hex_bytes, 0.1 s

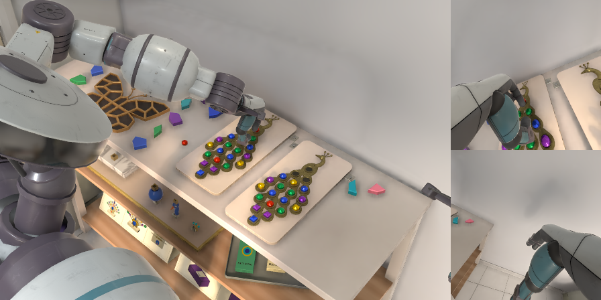R 451 820 581, 0 100 0, 77 0 64, 119, tips 21 -14 152, 30 130 154, 6 130 155. L 60 1041 1148, -1 100 0, -44 -1 -90, 15, tips 24 -33 133, 26 -82 135, 9 -55 92. Base. Camera 1083, -1 69 72, 100 1 0

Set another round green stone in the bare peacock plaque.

80080080080080080000080080080080080080080080080070A7728007F78047ADE09800800800800800800800800800800800800
